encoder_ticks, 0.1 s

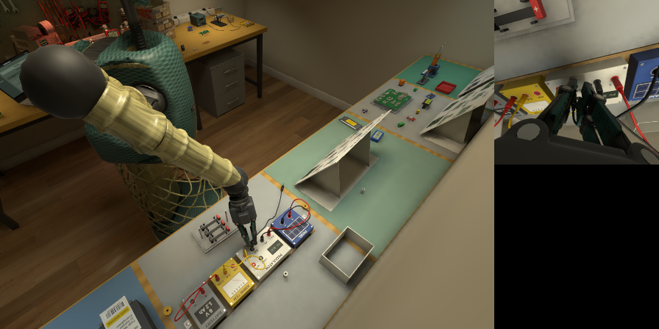R joints 162 45 -19 135 64 43 -36, 497 -544 84, 22 -36 -91, 95 28 12, 11. Torso joints 614. Base. Camera 548 -955 893, -8 68 -73, 100 8 -3
3892,2559,1828,3586,2771,2532,1640,11,614,0,0,2048

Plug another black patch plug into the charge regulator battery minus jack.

3879,2553,1827,3587,2754,2523,1660,0,614,0,0,2048
